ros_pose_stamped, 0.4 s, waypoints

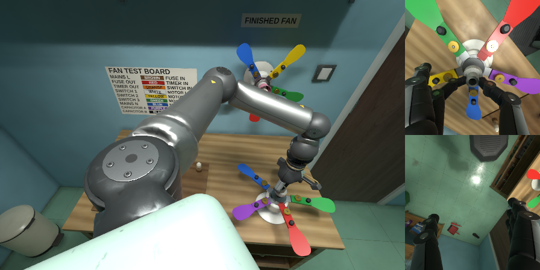R 522 -270 459, 0 0 -100, 0 100 0, 126, tips 0 -75 145, 23 74 147, 0 74 147, -23 74 147. L 537 274 170, 5 1 -100, -99 -16 -5, 17, tips 0 19 144, 23 -82 144, 0 -17 146, -23 -87 141. Base. Head 64 42. Camera 93 75 790, 32 66 -67, 90 -44 0
right_pose: {position: {x: 0.5223, y: -0.2702, z: 0.4588}, orientation: {x: 0.000, y: -1.000, z: 0.000, w: 0.001}}
right_gripper: {position: 0.1261}
right_thumb: {thumb_x: 0.0000, thumb_y: -0.0753, thumb_z: 0.1451}
right_index: {index_x: 0.0230, index_y: 0.0736, index_z: 0.1467}
right_middle: {middle_x: 0.0000, middle_y: 0.0736, middle_z: 0.1467}
right_ring: {ring_x: -0.0230, ring_y: 0.0736, ring_z: 0.1467}
left_pose: {position: {x: 0.5366, y: 0.2736, z: 0.1704}, orientation: {x: -0.762, y: 0.647, z: -0.016, w: 0.019}}
left_gripper: {position: 0.0174}
left_thumb: {thumb_x: 0.0000, thumb_y: 0.0185, thumb_z: 0.1442}
left_index: {index_x: 0.0230, index_y: -0.0819, index_z: 0.1437}
left_middle: {middle_x: 0.0000, middle_y: -0.0165, middle_z: 0.1457}
left_ring: {ring_x: -0.0230, ring_y: -0.0872, ring_z: 0.1413}
base: {forward: 0.0000, left: 0.0000, turn_left: 0.000}
head: {pan: 1.114, tilt: 0.739}

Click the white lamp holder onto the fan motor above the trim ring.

left_pose: {position: {x: 0.5366, y: 0.2739, z: 0.1601}, orientation: {x: -0.762, y: 0.647, z: -0.016, w: 0.019}}
left_gripper: {position: 0.0026}
left_thumb: {thumb_x: 0.0000, thumb_y: 0.0059, thumb_z: 0.1387}
left_index: {index_x: 0.0230, index_y: -0.0815, index_z: 0.1439}
left_middle: {middle_x: 0.0000, middle_y: 0.0037, middle_z: 0.1369}
left_ring: {ring_x: -0.0230, ring_y: -0.0890, ring_z: 0.1405}
base: {forward: -0.0001, left: -0.0001, turn_left: 0.000}
